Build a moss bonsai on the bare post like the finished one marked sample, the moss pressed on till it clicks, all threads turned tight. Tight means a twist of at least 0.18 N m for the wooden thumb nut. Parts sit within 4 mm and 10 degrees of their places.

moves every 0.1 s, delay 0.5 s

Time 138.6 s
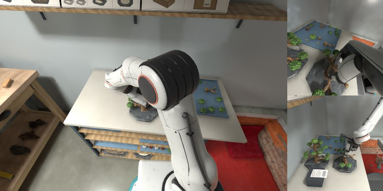C549 R501667384507594532598500480022t522536677i522597679m509561597r486558586l469556578e512546298

R501492497t499497500i499503499m500500503r500500503
R500480494m500501503
R503470485500499501500
R509468475501497502500i500501500
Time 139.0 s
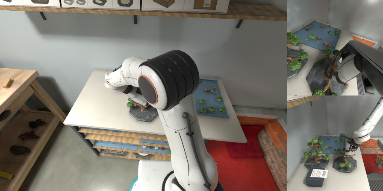C549 R501667384507594532598500480021t522537677i522597679m509561601r486558590l470555583e512546298

R523470473501494504500t500499500
R540474480501491506500
R553478487501489507500
R557479489500488507500
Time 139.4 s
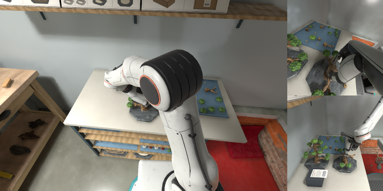C549 R501661382506594533598500481025t521534677i521599678m509561605r486557593l469556584e516543293

R557479490500488506500
R558479491500488506500
R557481493500489505500
R555485497500490503500
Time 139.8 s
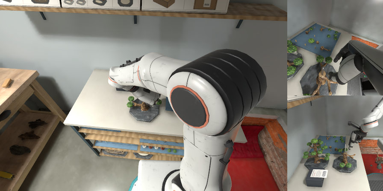C549 R513649373495594534599508492027t521533677i522600678m509562605r486557593l469556584e533533273

R553491502500490502500
R555498510500489502500
R556504517501489502500
R555512525501489500500
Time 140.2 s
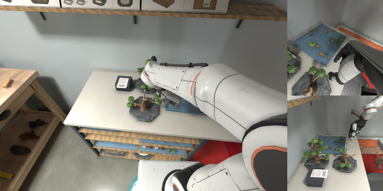C549 R536641369477592532597520512027t521533677i522600678m509562605r486557593l469556584e543533249

R553520531501488499500
R551526536501488498500
R548527537502488497500
R547528538503488497500
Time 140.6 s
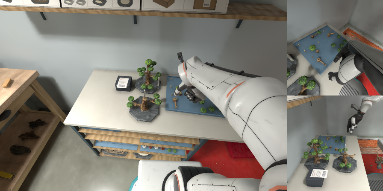C549 R559638372467591526592526529027t521533677i522600678m509562605r486557593l469556584e539533249

R546528536505488496500
R546528536506488495500
R543526534506489495500
R541526533506489495500
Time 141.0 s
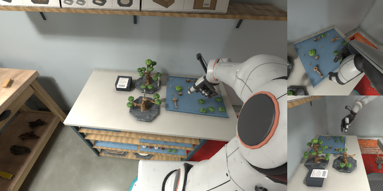C549 R580647386462590519585526547027t521533677i522600678m509562605r486558593l469556584e547533273

R541527533507489494500
R541527534508489494500
R542527535509489495500
R536523530508491496500
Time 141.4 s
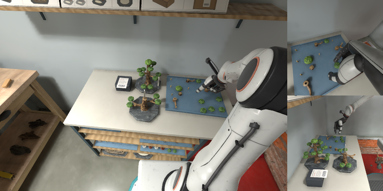C549 R599659402462591515574520564027t521533677i522600678m509562605r486558593l469556584e561541293

R527517523507493496500
R515508513505496497500
R505503505
hold
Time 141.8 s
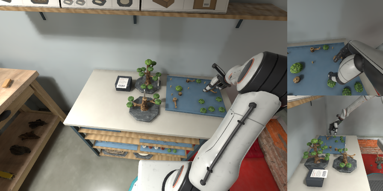C549 R617670417465592516561510578027t521533677i522600678m509562605r486558593l469556584e576556308

hold
hold
R499499500501500500500
R500501501
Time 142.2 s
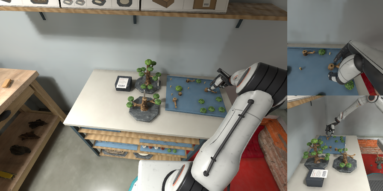C549 R627677425467593518553503585027t521533677i522600678m509562605r486558593l469556584e582564313

R501506505
R501512509
R500517511
R500519509
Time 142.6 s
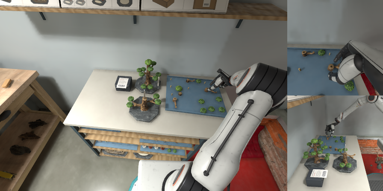C549 R627677426467593519554501584027t521533677i522600678m509562605r486558593l469556584e582564313

R500517504500501499500
R500513501
R499509499
R499505499500500500500
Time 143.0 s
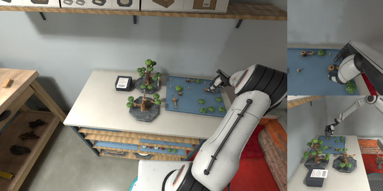C549 R627681429467592519554501584027t521533677i522600678m509562605r486558593l469556584e584569316

hold
hold
hold
hold
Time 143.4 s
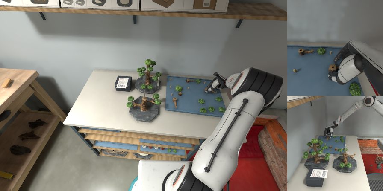C549 R628688431468593519554502584027t521533677i522600678m509562605r486558593l469556584e585573319

hold
R498499499
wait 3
Rt500505500i499497500
Ri499496500
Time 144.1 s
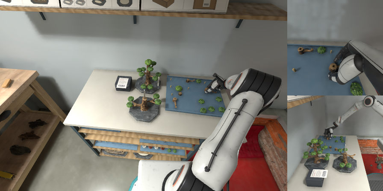C549 R627689431468593519554502584027t521533677i522600678m509562605r486558593l469556584e585573319

Rt500505500i500496500
Rt500504500i500495500
Rt500504500i500495500
Rt500504500
Rt500504500i500495500
Rt500499500i500495500
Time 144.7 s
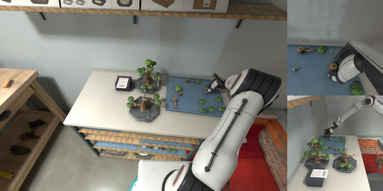C549 R627689431468593519554502584021t521537677i521598678m509562605r486558593l469556584e585573319

Ri500495500
Ri501495500
Rt500504499i500498499
Rt501509498i501494498m500500498r500500498l501500498
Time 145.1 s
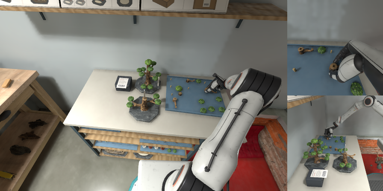C549 R627689431468593519554502584015t521541677i521593678m509562605r486558593l469556584e585573319

Rt501514497i501490497m500499495r500500496l501501496
Rt501513497i502489497r500500496
Rm500500495r500500496l501501496
Ri502488496m500500495r500500496l501501497
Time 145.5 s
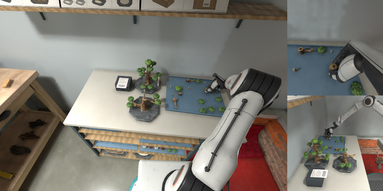C549 R627689431468593519554502584014t521539677i522588678m509562605r486558593l469556584e585573319

Rr500501496l501501497
Rm500500496r500501496l500501497
Ri501489497m500500496r500501496l500500497
R499497499m500500496r500501496l500500497
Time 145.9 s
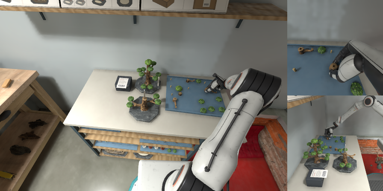C549 R627689431468593519554502584011t521542676i522588678m509561601r486558590l470557581e585573319

R499493499m500500496r500501496l500501497
R499488499
R499483499m500501497r499502498l500501498
R494478498500498500500
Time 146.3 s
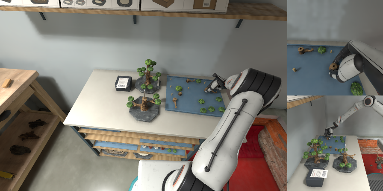C549 R627689431468593519554502584011t521542676i522587678m509562595r486558585l470558577e585573319

R480474494500491500500m500502498r499502499
R465472490500484499500
R453475486500478499500
R445477485499474500500
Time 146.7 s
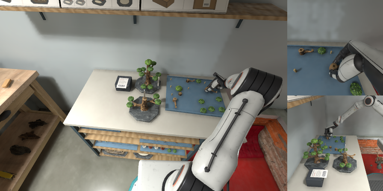C549 R627685431468593519554502584011t521542676i522588678m510562591r486559580l469559573e584570318

R442478484499472501500
R440477484499471501500
R439477483500470501500
R438476483499470501500
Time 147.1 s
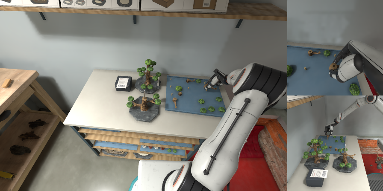C549 R616675427466593514540501592012t521542676i522588678m510564589r485561580l469559572e579562313

R439477483499471502500
R439477484499471502500
R438477483499470502500
R439477483499471501500
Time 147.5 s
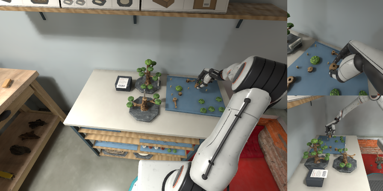C549 R591666419465594499499500600012t521542676i522588678m510564589r485561580l469559572e572555310

R439477483499471501500
R438477483499471502500
R438478483499471502500
R438477482499471501500
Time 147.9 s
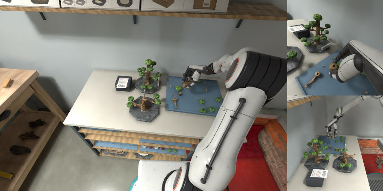C549 R565656411469594485457501590012t521542676i522588678m510564589r485561580l469559572e564551309

R439477482499472501500
R441478483499473501500
R443480484499474501500
R452483485498478501500
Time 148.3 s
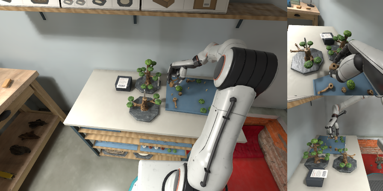C549 R539647402479594474423501563012t521542676i522588678m510564589r485561580l469559572e554550310

R463486488498483502500
R476490492499489502500
R489495496499495501500
hold
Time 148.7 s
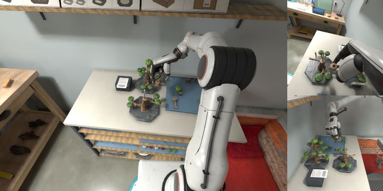C549 R514637394493594468403501526012t521542676i522588678m510564589r485561580l469559572e544550313

R500500499
hold
R500499498
R500499494501500500500
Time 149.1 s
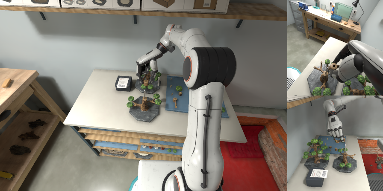C549 R500632390500594466400501504012t521543676i522588678m510564589r485561580l469559572e539551315

R500499490502500500500
R499498486503500499500
R500500487503500499500
R500504493
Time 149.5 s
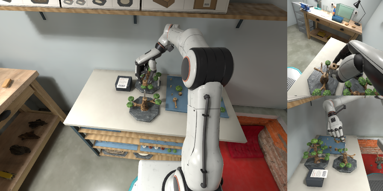C549 R500632390499594465400501504012t521542676i522588678m510564589r485561580l469559572e539552315

R501509498
R501512499
R501512498
R501510499
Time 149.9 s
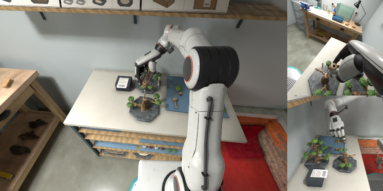C549 R500632386500595469400501504012t521543676i522588678m510564589r485561580l469559572e539547309

R500509499
R500510499
R501511499
R501509499501500500500
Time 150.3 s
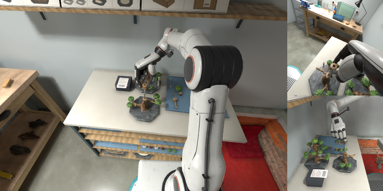C549 R500637385500595469400501504012t521542676i522588678m510564589r485561580l469559572e539548310

R501507499
hold
hold
R500499499
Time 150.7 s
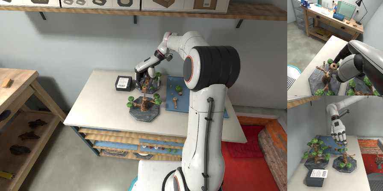C549 R500642385500595469400501504012t521542676i522588678m510564589r485561580l469559572e539549311

hold
R500506499
R500522499
R500534499
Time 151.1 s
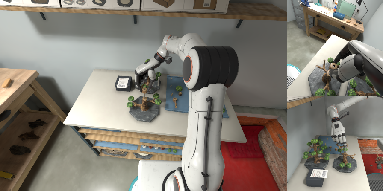C549 R500644385500595469400501504012t522542676i522587678m510564589r485561580l469559572e539549312

R500533499
R500523499
R501513499
R501506499
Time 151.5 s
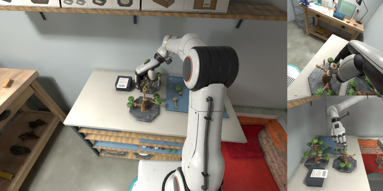C549 R500646385500595470400501504012t522542676i522587678m510564589r485561580l469559572e538550313

hold
hold
R500499499
hold
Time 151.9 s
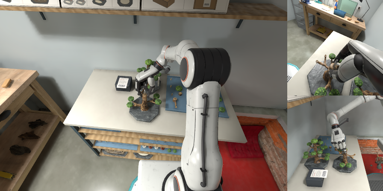C549 R500659385500595469400501504012t522542676i522587678m510564589r485561580l469559572e538553317

hold
R501500499
hold
hold
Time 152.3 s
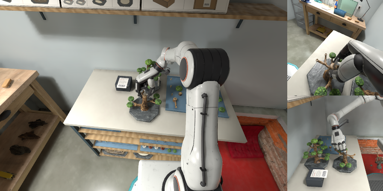C549 R500660385500595470400501504012t522542676i522587678m510564589r485561580l469559572e538553317

R501499499
hold
Rt500508498i501493498
Rt500501500i500499500
Rt500499500i500501500
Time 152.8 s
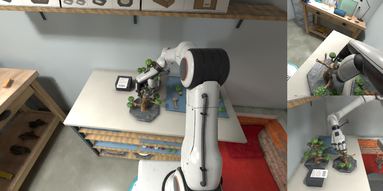C549 R500661385500595470400501504012t522542676i522587678m510564589r485561580l469559572e538553317

Rt500498500i500501500
Rt500498500i500502500
Rt500497500i500502500
Rt500496500i500506500m500498504r500498503l501498503
Rt500497500m500499506r501496505l500499505
Rm499499511r500497509l501496505
Rm499499509r500499506l501498507
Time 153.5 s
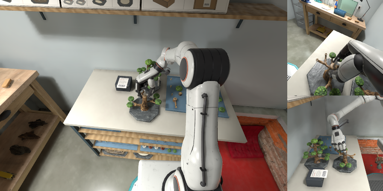C549 R500661385500595470400501504015t522540677i522589678m510564589r485561580l469559572e538553317

Rm499500505r500500504l500500505
Rm500500503r500500503l500500504
Rm500500503r500500503l501500503
Rm500500503r500500503l501500502
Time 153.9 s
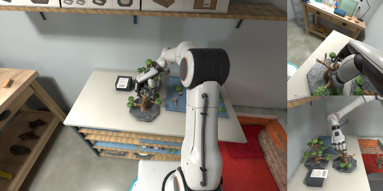C549 R500661385500595470400501504021t522536677i522595678m510562593r486558584l469558576e538553317

Rm500500503r500500503l501500502
R501495500m500500503
R501487501
R501483502
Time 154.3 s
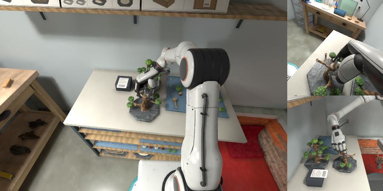C549 R500661385500595470400501504022t522536677i522596678m509562601r486557590l469556582e538553317

R501489501
hold
hold
hold
